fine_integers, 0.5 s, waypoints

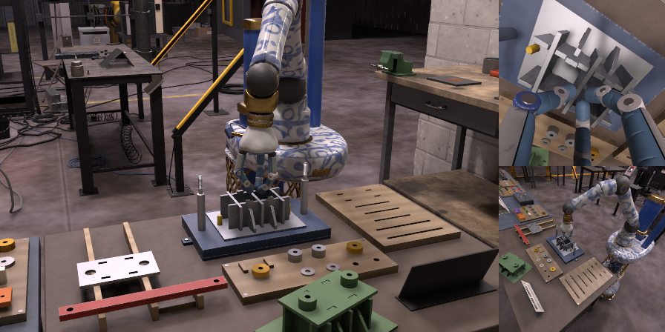R 486 -270 935, 1 -5 -100, -1 100 -5, 10, tips 0 -16 147, 9 7 146, -9 7 145. Base. Camera 1561 -680 1388, -89 32 -33, 34 94 0
48585,-26963,93500,-139,31312,-823,955,0,-1604,14678,865,680,14569,-912,663,14513,0,0,0

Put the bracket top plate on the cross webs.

48602,-27004,101019,-131,31310,-297,3814,0,-2976,14688,2620,1498,14662,-2589,1444,14715,-5,37,-2
